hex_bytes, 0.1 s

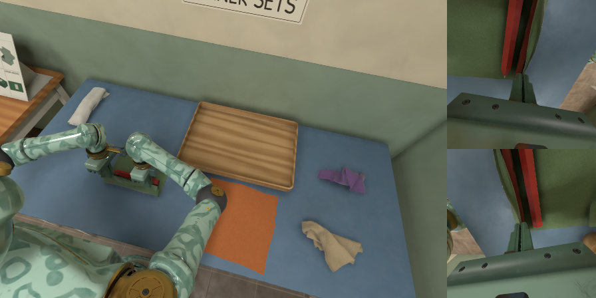R -245 816 346, -5 98 -20, 24 21 95, 2. L -403 818 382, -3 98 -19, -23 -20 -95, 2. Base. Camera 874, 4 85 53, 100 -5 0

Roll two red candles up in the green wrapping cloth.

7FC8547F0856807800F6F8017AD7F77B980E806FFF800800800
